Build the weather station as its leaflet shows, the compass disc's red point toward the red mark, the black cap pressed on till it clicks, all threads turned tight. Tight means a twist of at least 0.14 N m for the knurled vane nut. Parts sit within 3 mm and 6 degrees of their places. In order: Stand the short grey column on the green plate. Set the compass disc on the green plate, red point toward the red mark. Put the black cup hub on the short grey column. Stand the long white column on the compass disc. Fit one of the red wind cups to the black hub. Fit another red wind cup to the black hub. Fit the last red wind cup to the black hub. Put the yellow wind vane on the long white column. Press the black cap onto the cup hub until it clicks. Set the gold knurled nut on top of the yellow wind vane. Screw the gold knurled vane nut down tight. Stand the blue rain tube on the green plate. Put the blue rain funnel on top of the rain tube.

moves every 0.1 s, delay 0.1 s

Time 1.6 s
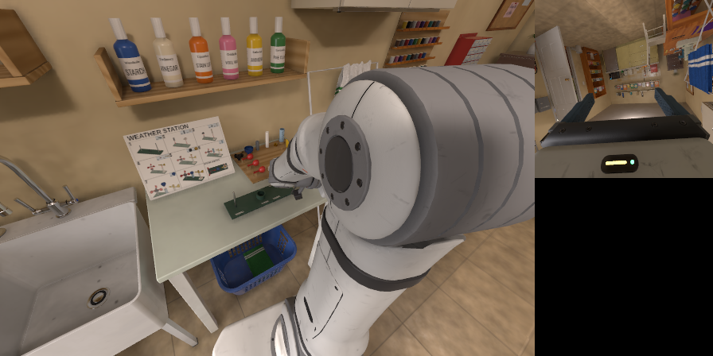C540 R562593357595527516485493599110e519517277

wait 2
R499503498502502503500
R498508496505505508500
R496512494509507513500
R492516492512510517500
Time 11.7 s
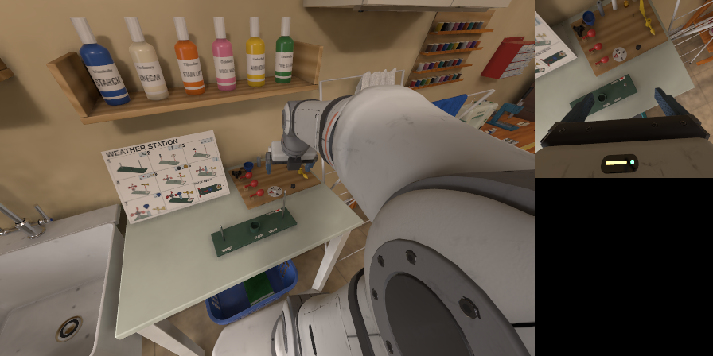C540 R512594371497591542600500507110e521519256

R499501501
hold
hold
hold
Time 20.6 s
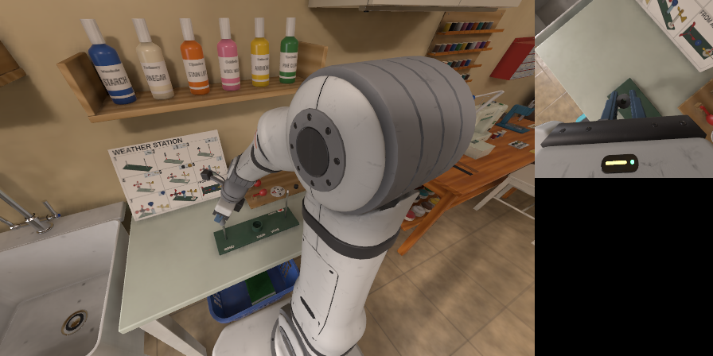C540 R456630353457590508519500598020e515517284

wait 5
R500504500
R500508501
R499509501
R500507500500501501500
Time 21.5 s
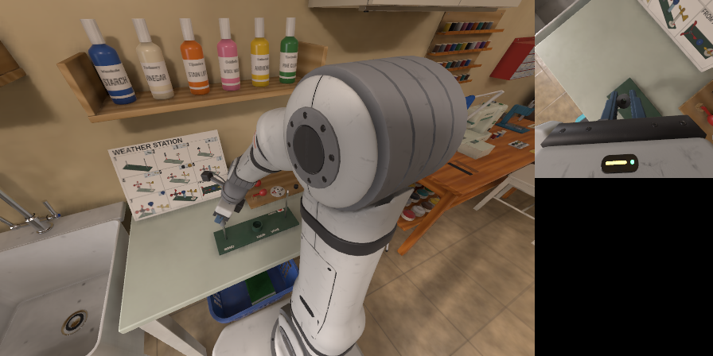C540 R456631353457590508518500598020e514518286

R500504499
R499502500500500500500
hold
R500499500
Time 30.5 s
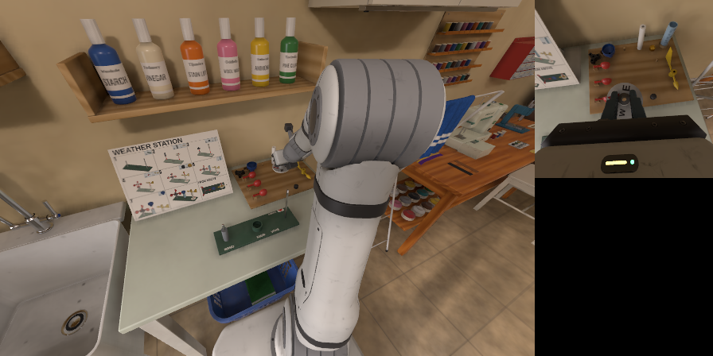C540 R510615409482577561596500528020e520519295

R503493493500515501500
R503494494500514501500
R503494494500514500500
R503494493500514500500
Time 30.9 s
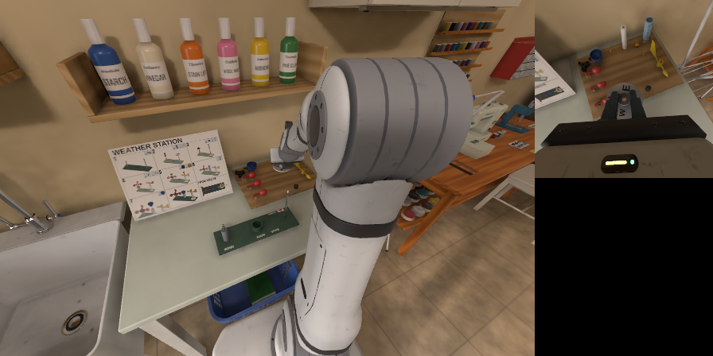C540 R511612406495577564600500507020e518518289

R503495492500515500500
R503495492500516500500
R503495491500516500500
R504496490500517500500
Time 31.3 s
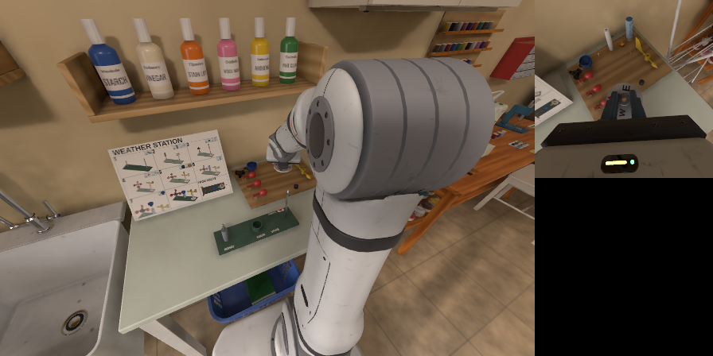C540 R512610403508577564599500487020e518517286

R505496485500523500500
R506496480500530500500
R506498476500533500500
R506502474500532500500
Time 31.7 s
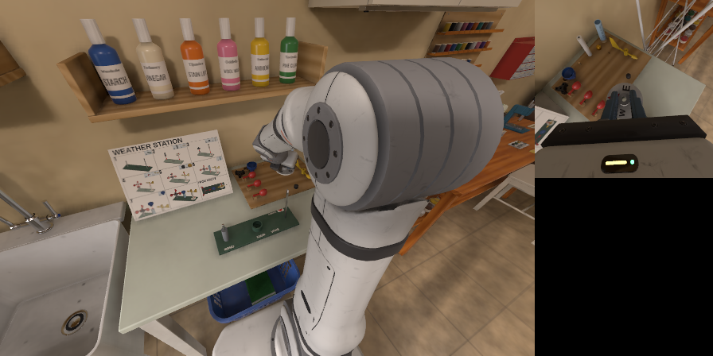C540 R514608396531576557588500452020e517517284

R505506475500528500500
R503508477500523500500
R502512479500515500500
R502514481499508500500
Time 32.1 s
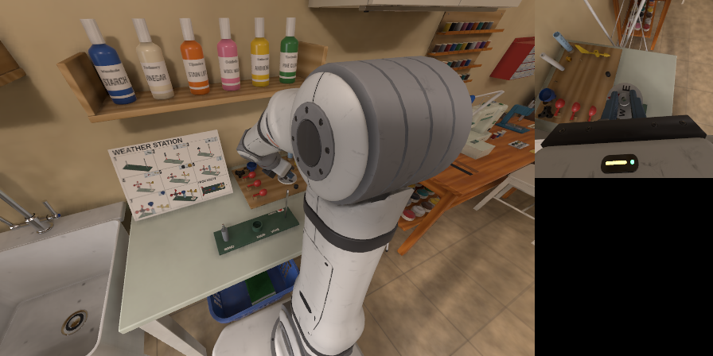C540 R516611385550576542563500423020e515518286

R502515484
R501514490
R500508495500500501500
hold
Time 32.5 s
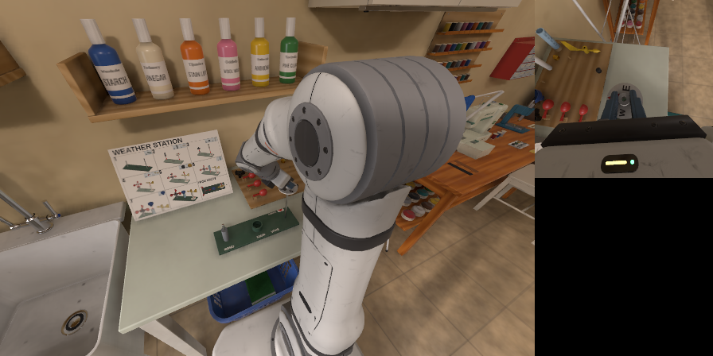C540 R516617379552576539560500420020e515518287

R500500500
hold
hold
hold
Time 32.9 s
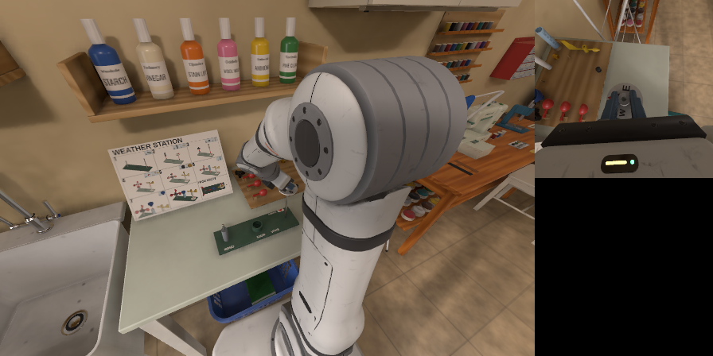C540 R516617379551577539560500420020e515518286

hold
R500503500
R500506499
R500507499500500499500
R500505500
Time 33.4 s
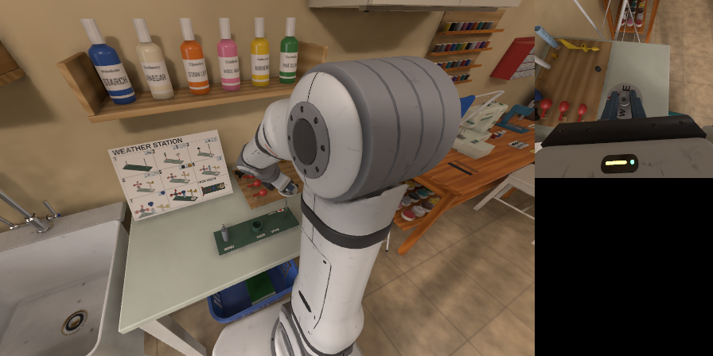C540 R516619379551577539560500420020e515518287

R500503500
hold
hold
hold
R500509500
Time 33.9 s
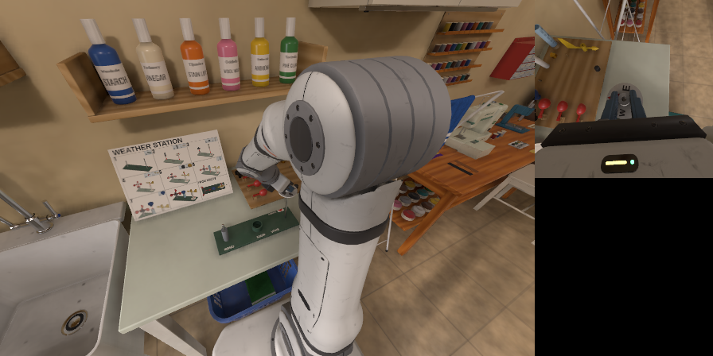C540 R516620379552576539560500420020e514518288

R500520500
R500533501
R500541500
R500545500
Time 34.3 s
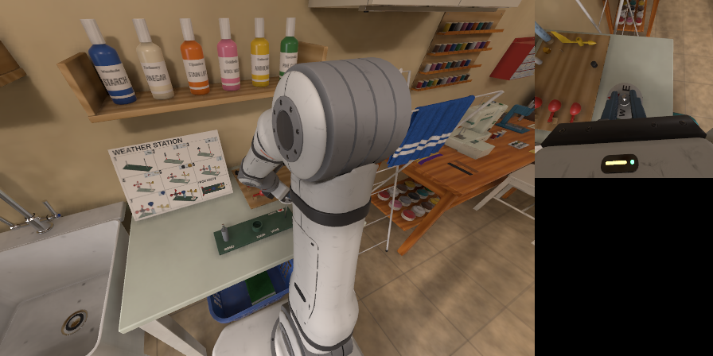C540 R516631379552576539560500420020e512519295

R499545500
R499542500
R500537500
R500527500
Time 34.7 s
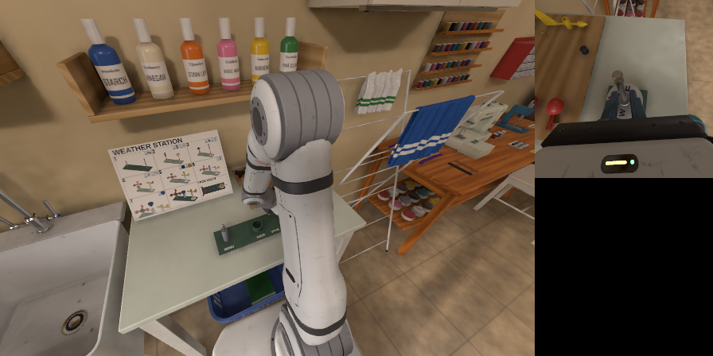C540 R516650379552576539560500420020e505524310

R500517500
R500508500
hold
hold
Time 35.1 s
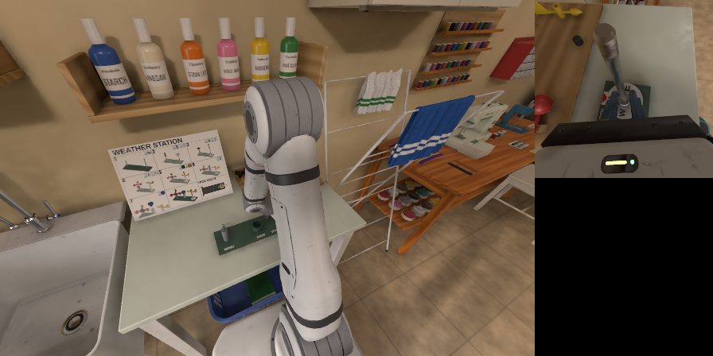C540 R516657379552576539560500420020e502528318

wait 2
R500505500
R500509500500499500500
R500507500
R500502500
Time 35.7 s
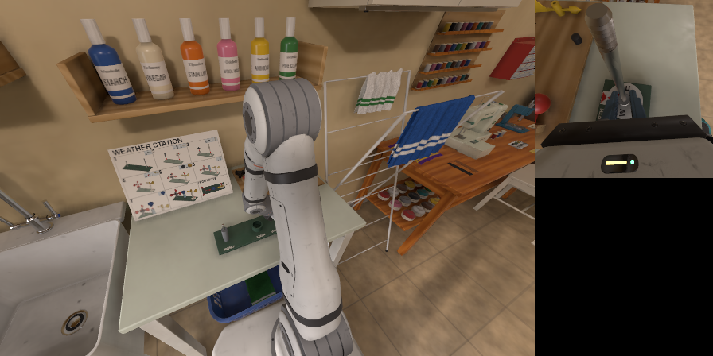C540 R516659379552576539560500420020e501529320

hold
hold
R500501500500500500510
hold
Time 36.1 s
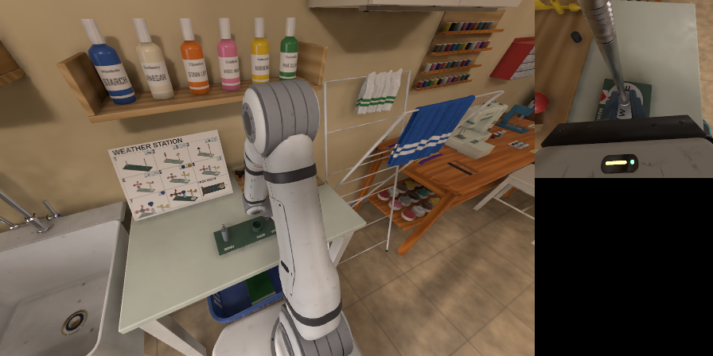C540 R516659379551576539561500421020e501529320

hold
hold
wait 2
R496494497
R492487494
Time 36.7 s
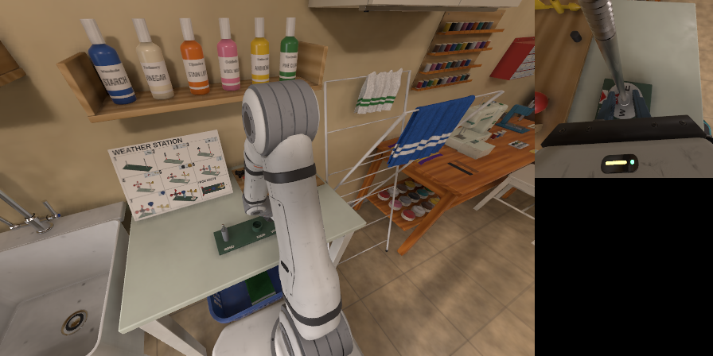C540 R516659379552576539561500421030e501529319

R488481491
R485479490500499501495
R479477496499494501500
R475477506498488502500
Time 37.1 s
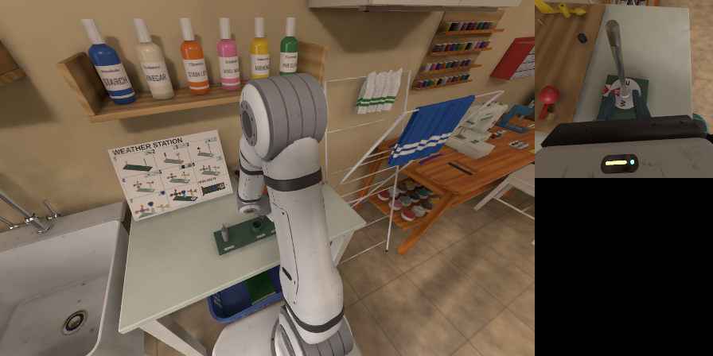C540 R511652375551577540561500421030e502525312

R472482519498482502500
R470487530497478503500
R471492535496475503500
R474494535496474503500
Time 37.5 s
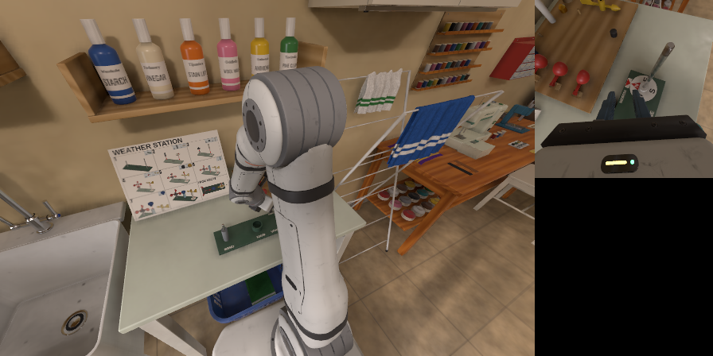C540 R499644383537579548579500439030e504523305

R476497534496474502500
R477498533495473502500
R480499530496475502500
R484500526496477501500
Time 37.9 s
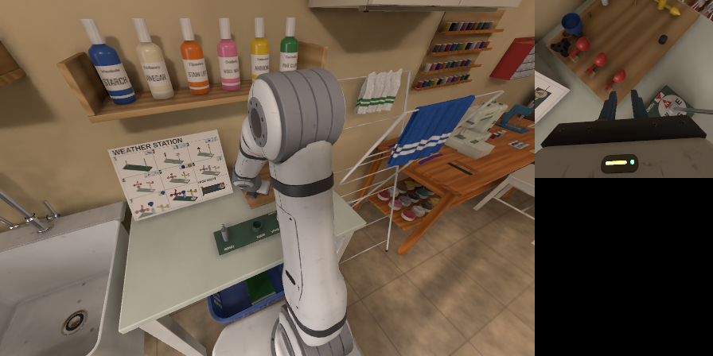C540 R487642399512585552598500478025e505524311

R485500522496479500500
R486500521497481500500
R488500520497482500500
R488501520497482500500
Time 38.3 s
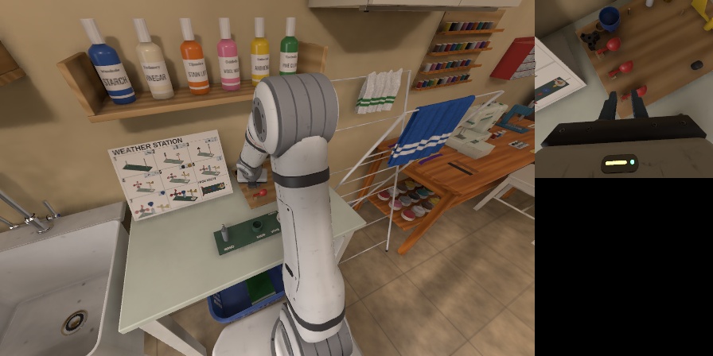C540 R481642408498587549600500505025e505526316

R487502521496480499500
R486501522496479499500
R484501524496478499500
R483502527496475498500
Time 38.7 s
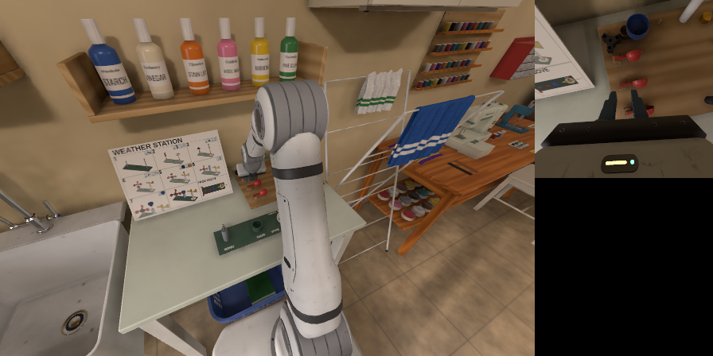C540 R476643417486590542594500533025e505531324

R482503531496473498500
R481504533497473498500
R481504534497474497500
R482505535497475496500
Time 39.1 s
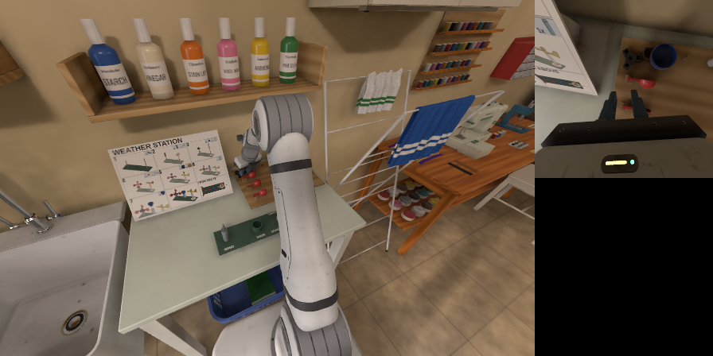C540 R468644431475592529575500566025e503540337

R483506534498478497500
R484507531499482498500
R487506524499487498500
R491507516500492499500
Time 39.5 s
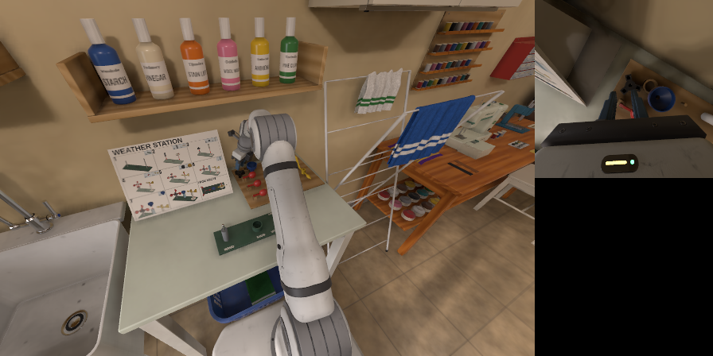C540 R460647445472595516549500587025e499556352

R495505509500496499500
R498502503
hold
hold
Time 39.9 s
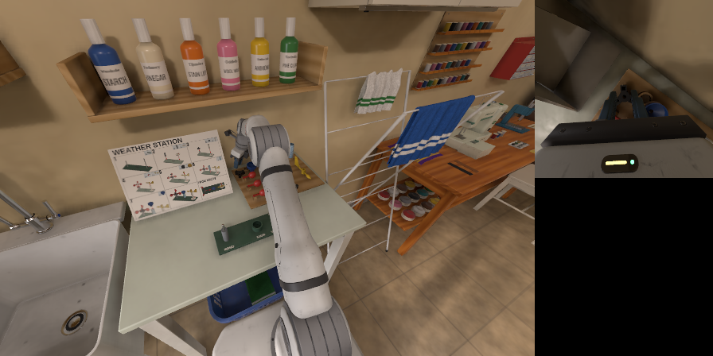C540 R458649450473595513542500591025e497563357

hold
hold
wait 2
R498507501502499503500
R496515502503499506500
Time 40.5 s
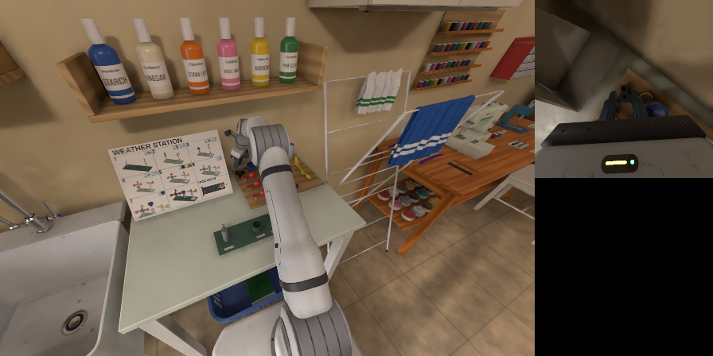C540 R458649450473595513542500591025e497563357

R494521502502499505500
R493522503501500503500
R493519503
R496513502
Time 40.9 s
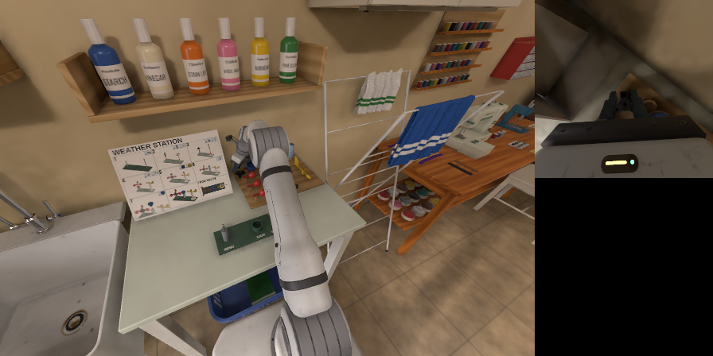C540 R455659451466593515541500591025e497567360

R498505500
hold
hold
R500500500500500500475
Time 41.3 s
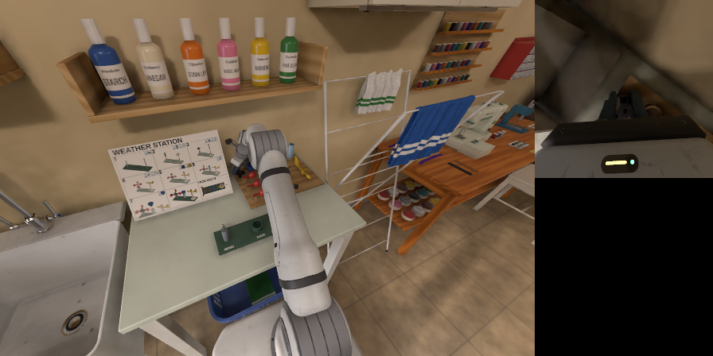C540 R454661451466593515541500591025e497568360

hold
hold
hold
hold
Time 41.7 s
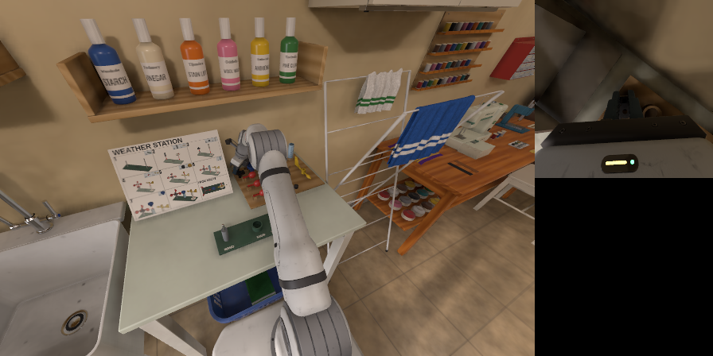C540 R454661451466593515541500591014e496568360

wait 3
R503493499
R507485498
R513476495
R518471489
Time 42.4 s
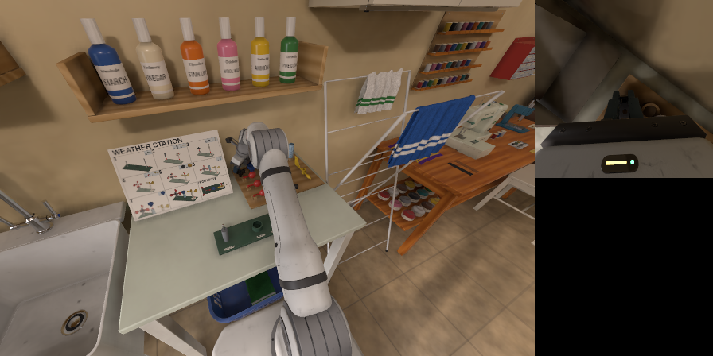C540 R455658451466593516541500591014e497566359

R515472474500501500500
R508477457500502500500
R501481445500503500500
R497484439499503500500
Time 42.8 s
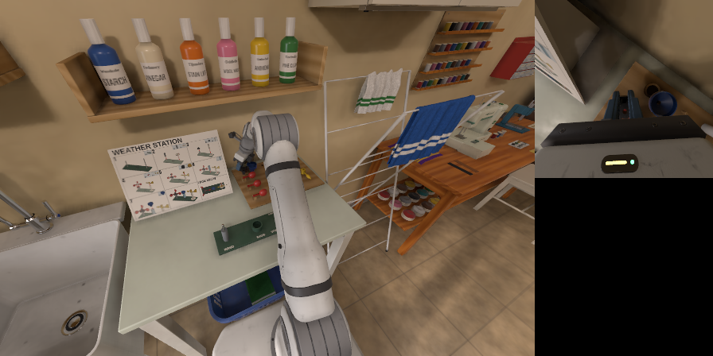C540 R461646437466592517543499590014e502546344

R496487438499504499500
R494488437499504499500
R493488437499504500500
R493489437499505500500
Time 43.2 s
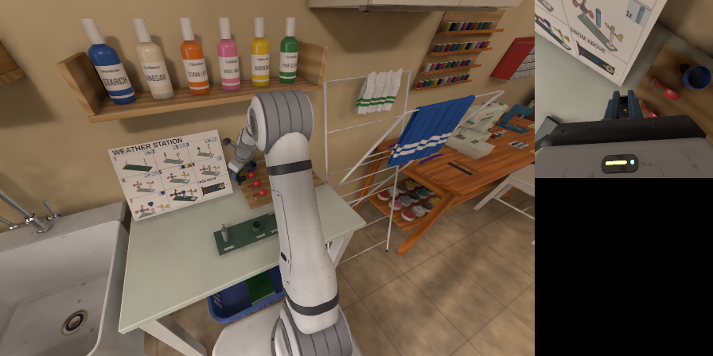C540 R459640413467593519548499588014e502534329

R492490438499505500500
R492491438500504500500
R492492438500504500500
R492493438499504500500
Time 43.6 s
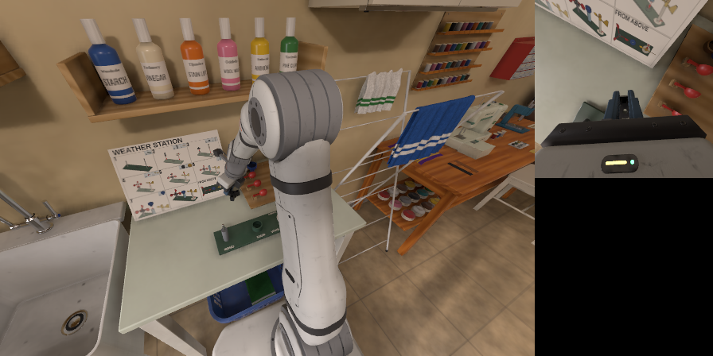C540 R456636386469593521554499584014e505523307

R492495444499503500500
R493498454499502500500
R495502468
R497504480499501500500
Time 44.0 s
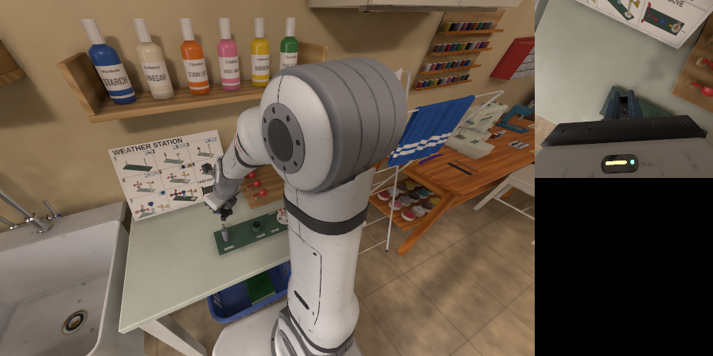C540 R453634362470593523559499581014e510518290

R499503490
R499501497
hold
hold
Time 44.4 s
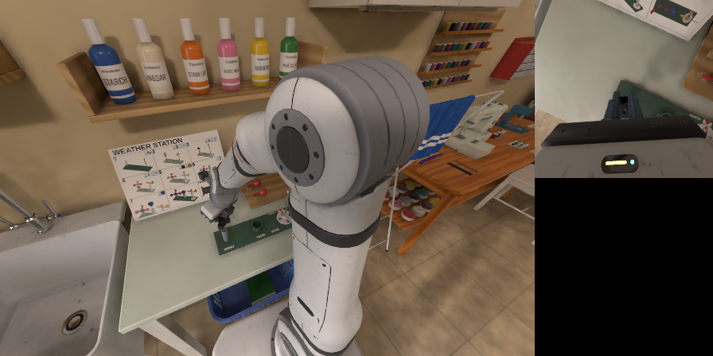C540 R452635356470593522559500581014e511518288

hold
hold
hold
R500503500
R500506500
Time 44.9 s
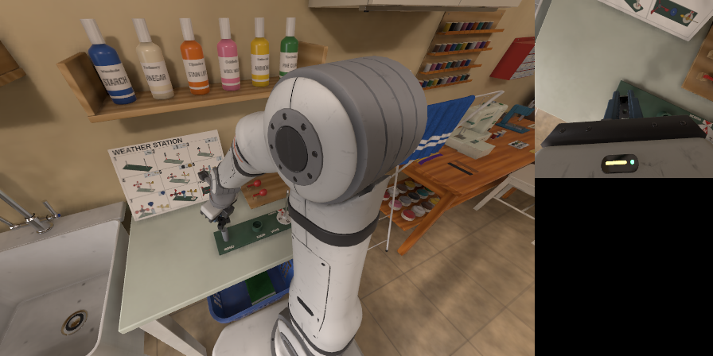C540 R452635357470593522559500581014e511518288

R500507501
R500505500
R501503500
R500502500
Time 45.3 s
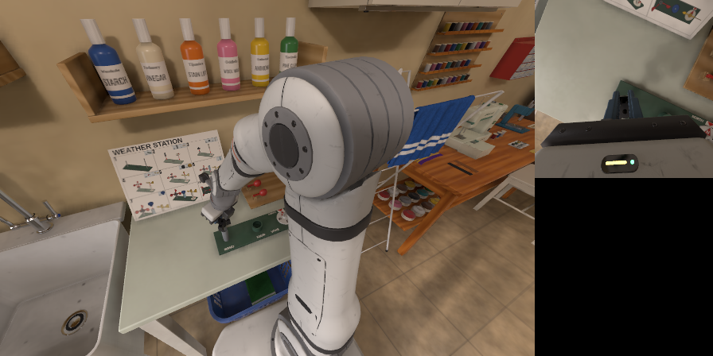C540 R452638357470593522559500581014e509518289

hold
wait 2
R500508500
R500515500
R500516500
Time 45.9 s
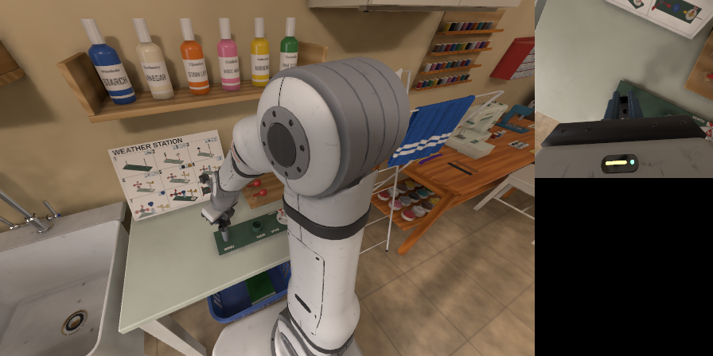C540 R452639357470593522559500581014e508519291

R500512500
R500506500
hold
hold
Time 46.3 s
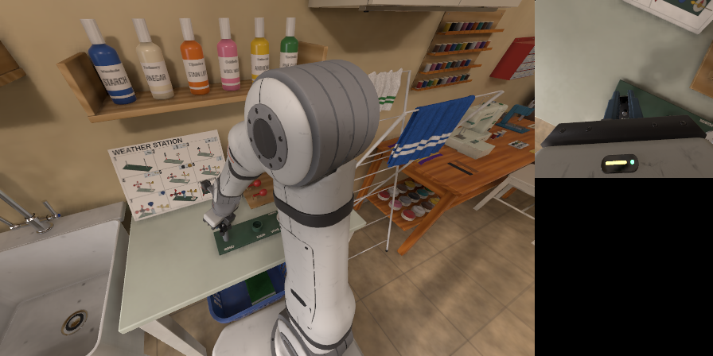C540 R452645357470593522559500581014e506520294

R500500500500500500510
R500500500500500500509
hold
hold
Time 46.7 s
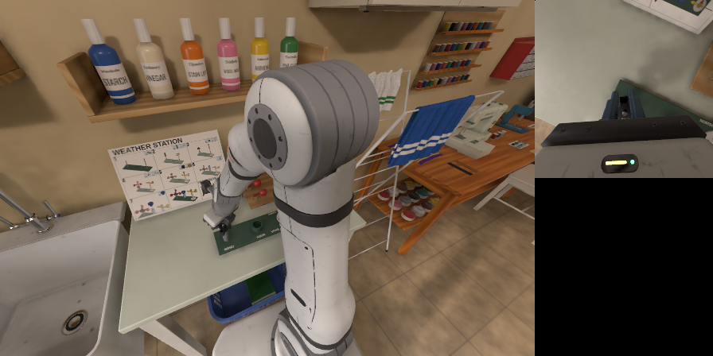C540 R452645357470593522559500581022e506520294

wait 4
R503493498
R506485498
R511480507501501500500
R516480519501503501516
